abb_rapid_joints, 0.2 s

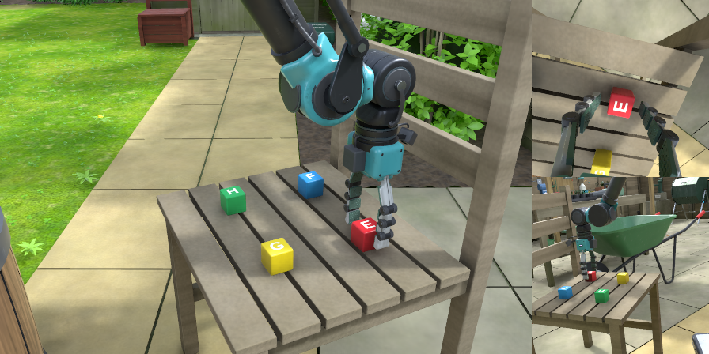R joints -70 75 146 0 90 0, 467 668 467, 0 0 -100, 94 -33 0, 72. Camera 860 65 920, -65 61 -45, 69 72 -2
MoveAbsJ [-70.0,75.5,145.9,0.0,90.1,-0.5], vmax, fine, tool0;
g_MoveTo 72.0;

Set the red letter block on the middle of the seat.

MoveAbsJ [-70.0,75.9,146.0,0.0,90.1,-0.4], vmax, fine, tool0;
g_MoveTo 32.0;
